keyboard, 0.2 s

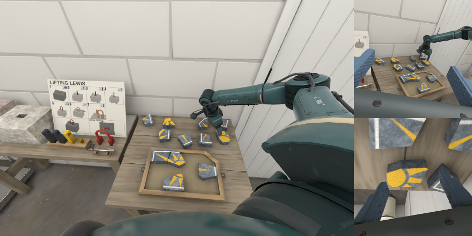R 200 527 513, 34 93 10, -29 0 96, 76. L -391 152 43, 59 9 80, 80 -3 -59, 110. Base. Head -32 42. Camera 1375, 0 67 74, 100 0 0

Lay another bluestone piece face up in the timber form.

R> d28 f3 w32 q14 l1
